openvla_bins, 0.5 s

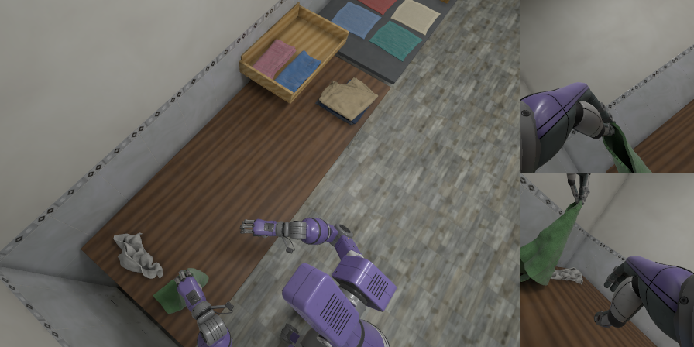R -49 257 1353, -60 25 76, -79 -34 -51, 49, tips 15 15 124, 21 79 125, 4 79 125, -13 80 121. L -264 360 1116, -43 -20 88, 43 81 39, 0, tips 13 -38 125, 22 -49 125, 6 -50 126, -12 -46 122. Base. Camera 1583, 2 -41 -91

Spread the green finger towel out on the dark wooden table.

122 146 133 130 112 130 132 128 128 128 128 128 128 128 128 128 128 128 128 132 88 91 132 129 138 1 128 128 128 128 128 128 128 128 128 128 128 128 128 128 128
